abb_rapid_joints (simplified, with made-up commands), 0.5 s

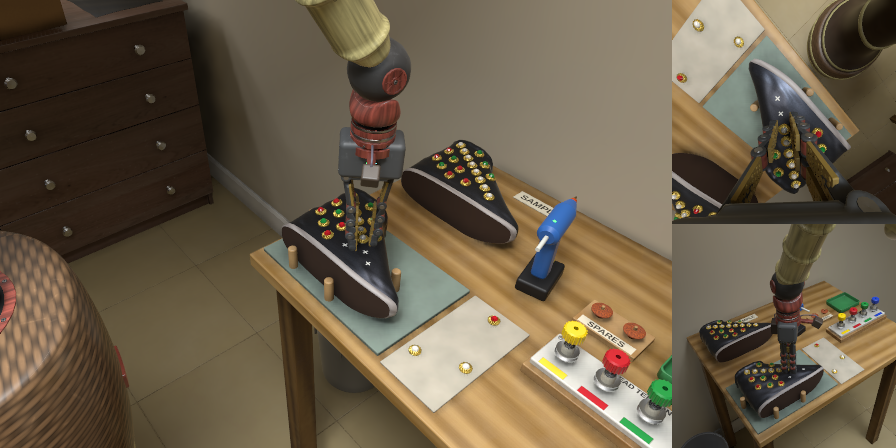R joints -1 32 17 98 3 34 -61, 602 15 111, -3 3 -100, -86 51 4, 19. Torso joints 265. Camera 226 -577 694, 38 68 -63, 88 -48 0
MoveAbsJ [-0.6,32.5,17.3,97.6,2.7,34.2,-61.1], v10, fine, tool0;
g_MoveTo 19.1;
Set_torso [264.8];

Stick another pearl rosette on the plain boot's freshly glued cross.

MoveAbsJ [-0.5,32.6,17.5,97.6,3.3,33.7,-61.8], v10, fine, tool0;
g_MoveTo 34.1;
